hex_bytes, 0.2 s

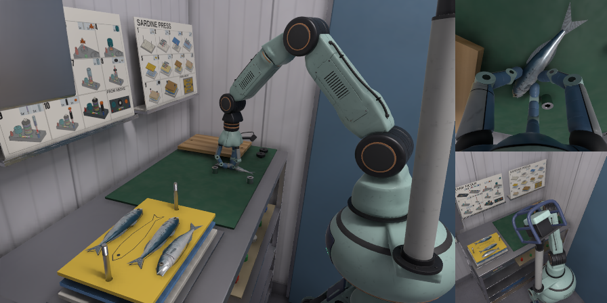R 24 459 1046, -1 100 1, -36 0 -93, 24, tips 0 -25 146, 14 12 142, -11 14 142. Base. Camera 1381, 1 36 93, 100 -4 0

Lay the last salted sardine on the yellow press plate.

800800800800800800F428008008007D97EA7E880780E816800800800
